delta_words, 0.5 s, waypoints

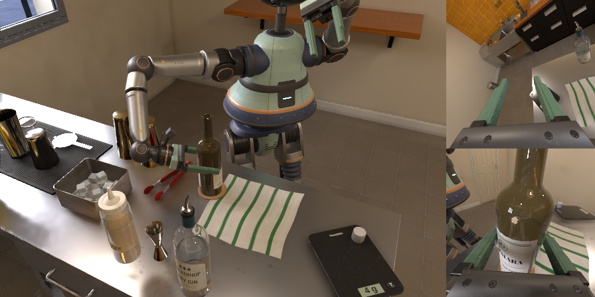R -39 703 841, 96 26 7, 8 -1 -100, 76. L 223 291 742, 1 47 -88, -78 56 28, 52. Camera 821, -1 61 79, 100 2 0

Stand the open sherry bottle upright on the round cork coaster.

R down 6 tipaway 0 open 4 L right 0
